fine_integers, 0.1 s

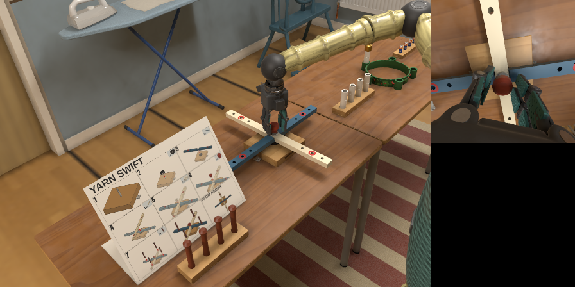R 688 -357 98, -1 0 -100, -69 -72 0, 45. Base. Camera 238 751 959, 42 -67 -61, -88 -48 -9
68766,-35688,9826,29124,-11740,-117,4523,0,0,0

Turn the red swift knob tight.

68813,-35764,9803,30954,-5209,-99,4526,1,0,4
